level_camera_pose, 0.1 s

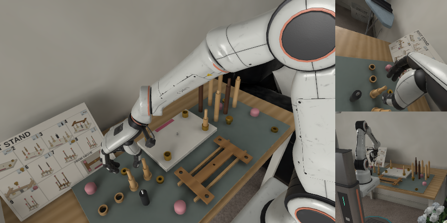R -209 612 437, 0 100 0, -100 0 -9, 48, tips 21 32 177, 34 101 178, 9 101 178, -14 57 94, -31 55 85. Base. Camera 781, -6 65 76, 100 9 0
R448653359500600500400500491048t500500500i500500500m500500500r500500500l500500500 B500500500

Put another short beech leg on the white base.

R448655359499600500400499491039t500505500i500493500m500495500r500500499l500499499
